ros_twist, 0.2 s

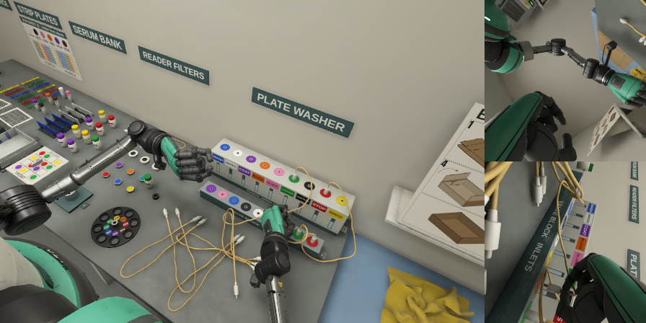R 554 -233 85, 85 -34 -40, 39 92 5, 0, tips 18 38 107, 19 53 108, 7 45 63, -10 43 56, -22 42 51. L 462 -37 279, 54 -84 10, 84 54 0, 6, tips 17 -32 106, 18 -62 108, 6 -44 74, -10 -40 66, -21 -39 59. Base. Camera 77 -306 754, 63 32 -70, 51 -86 7

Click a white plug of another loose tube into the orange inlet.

right_twist: {linear: {x: 0.012, y: 0.000, z: -0.004}, angular: {x: 0.04, y: 0.39, z: 0.00}}
right_gripper: {position: 0.000}
right_thumb: {thumb_x: 0.000, thumb_y: 0.000, thumb_z: 0.000}
right_index: {index_x: 0.000, index_y: 0.000, index_z: 0.000}
right_middle: {middle_x: 0.000, middle_y: 0.000, middle_z: 0.000}
right_ring: {ring_x: 0.000, ring_y: 0.000, ring_z: 0.000}
right_little: {little_x: 0.000, little_y: 0.000, little_z: 0.000}
left_twist: {linear: {x: 0.000, y: 0.000, z: 0.000}, angular: {x: 0.00, y: 0.00, z: 0.00}}
left_gripper: {position: 0.006}
left_thumb: {thumb_x: 0.000, thumb_y: 0.000, thumb_z: 0.000}
left_index: {index_x: 0.000, index_y: 0.000, index_z: 0.000}
left_middle: {middle_x: 0.000, middle_y: 0.000, middle_z: 0.000}
left_ring: {ring_x: 0.000, ring_y: 0.000, ring_z: 0.000}
left_little: {little_x: 0.000, little_y: 0.000, little_z: 0.000}
cmd_vel: {linear: {x: 0.000, y: 0.000}, angular: {z: 0.00}}
